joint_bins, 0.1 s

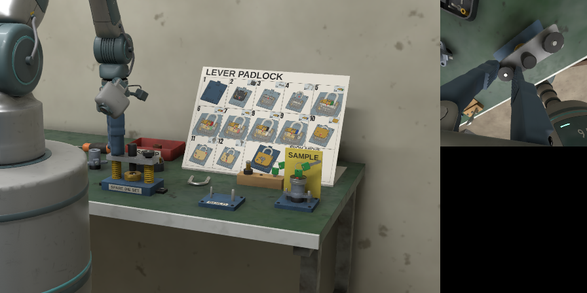R joints -15 37 119 -2 24 -123, 482 120 99, 1 -1 -100, -65 -76 0, 28. Torso joints 248. Base. Camera -743 -943 518, 82 51 -25, 53 -85 1

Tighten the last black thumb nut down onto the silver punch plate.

127 128 128 129 127 174 66 128 128 128 128
